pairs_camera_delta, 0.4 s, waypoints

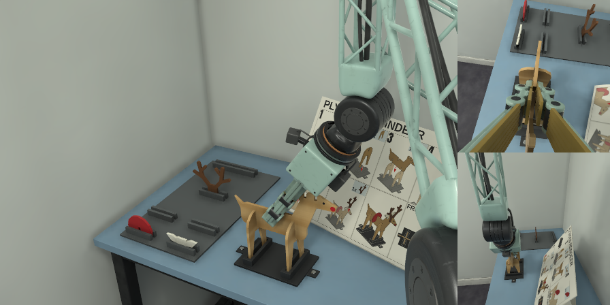R 99 133 1267, -42 60 68, 54 -44 72, 5. Camera 845, -8 -88 -47

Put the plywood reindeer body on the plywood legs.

position x=+0 y=+1 z=+0 rotation rx=-0.1 ry=+0.0 rz=+0.0 grip=+15
